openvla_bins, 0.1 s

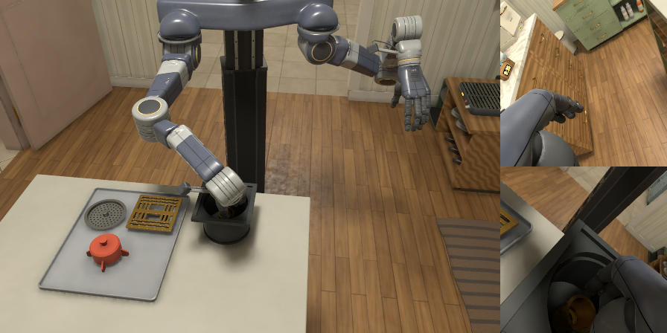R -65 128 1166, 0 76 65, 5 -65 76, 23, tips 14 20 125, 15 72 125, 6 45 63, -10 43 56, -22 41 51. L 432 -146 1218, 1 76 65, -13 -64 76, 96, tips 15 12 123, 21 -106 124, 4 -106 125, -13 -107 122, -28 -104 102. Base. Camera 904, -1 -76 -65

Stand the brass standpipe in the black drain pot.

128 129 128 128 144 142 20 128 130 127 128 126 127 128 128 128 128 128 128 128 128 128 128 128 128 128 128 128 255 128 128 128 128 128 128 128 128 128 128 128 128 128 128 128 128 128 128
